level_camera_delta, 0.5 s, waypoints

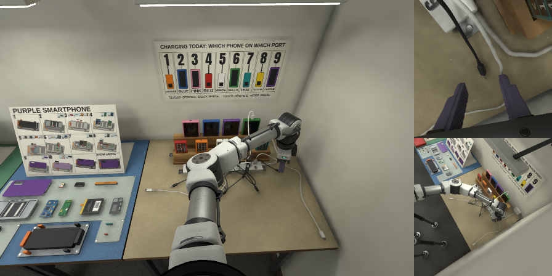R 319 668 529, 14 99 -4, 31 -1 95, 43. Base. Head -3 44. Camera 723, 0 69 72, 100 0 0

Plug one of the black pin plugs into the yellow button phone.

R498512501501496502477 B500500500
